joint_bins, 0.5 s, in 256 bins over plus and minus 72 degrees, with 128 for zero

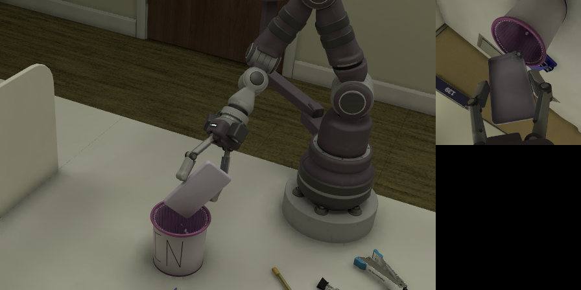R joints 31 19 4 141 -44 -6 -119, 279 46 151, 62 48 -62, -73 6 -68, 56. Camera 597 838 757, -34 -78 -53, -93 35 8

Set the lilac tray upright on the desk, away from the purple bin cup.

154 167 131 96 98 157 144 147
